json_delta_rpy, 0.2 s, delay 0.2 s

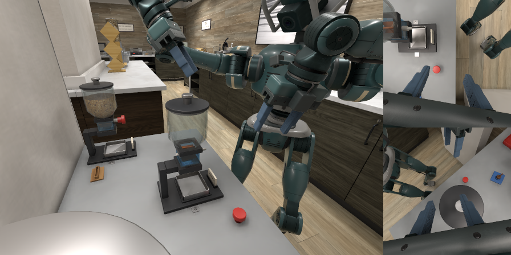R 449 -253 399, -15 55 -82, 96 27 1, 47. L 434 -35 276, -13 -26 -96, -53 83 -15, 64. Base. Camera 864 -44 461, -80 -40 -44, -44 90 1

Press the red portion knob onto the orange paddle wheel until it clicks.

{"right": {"position": {"x": -45.0, "y": 20.0, "z": -0.5}}, "left": {"position": {"x": 17.9, "y": 0.9, "z": -44.4}, "rotation": {"roll": -5.3, "pitch": 6.4, "yaw": 14.0}}}
